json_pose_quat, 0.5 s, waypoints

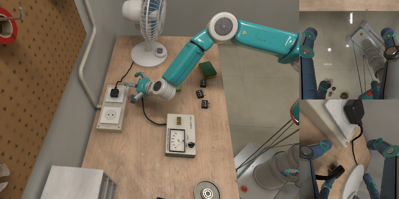R 474 -733 87, 11 -81 -58, -66 -49 56, 80, tips 0 -46 123, 47 0 123, 0 47 123, -46 0 123. L 416 -49 258, 0 0 -100, 0 -100 0, 126, tips 0 73 123, 73 0 123, 0 -73 123, -73 0 123. Camera 753 -241 814, -32 -45 -83, -77 64 -4
{"right": {"position": [0.474, -0.733, 0.087], "rotation": [0.409, 0.839, -0.295, 0.207], "gripper": 0.080, "thumb": [0.000, -0.046, 0.123], "index": [0.047, 0.000, 0.123], "middle": [0.000, 0.047, 0.123], "ring": [-0.046, 0.000, 0.123]}, "left": {"position": [0.416, -0.049, 0.258], "rotation": [0.000, -1.000, -0.001, 0.001], "gripper": 0.126, "thumb": [0.000, 0.073, 0.123], "index": [0.073, 0.000, 0.123], "middle": [0.000, -0.073, 0.123], "ring": [-0.073, 0.000, 0.123]}}

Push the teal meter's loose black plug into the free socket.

{"right": {"position": [0.495, -0.745, 0.085], "rotation": [0.409, 0.839, -0.294, 0.208], "gripper": 0.079, "thumb": [0.000, -0.047, 0.123]}}
